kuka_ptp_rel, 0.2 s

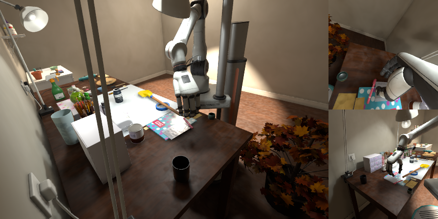R joints -67 -1 120 17 49 -71, 162 465 115, 0 -14 -99, -29 95 -13, 44, tips 21 34 177, 30 99 178, 6 99 178, -18 100 173, -39 103 155. Torso joints 364. Camera 214 1148 507, 10 -87 -49, -99 -7 -9

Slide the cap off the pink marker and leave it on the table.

PTP_REL {A1 1.25, A2 2.34, A3 -1.32, A4 0.73, A5 2.60, A6 -8.83}
GRIP(44.4)
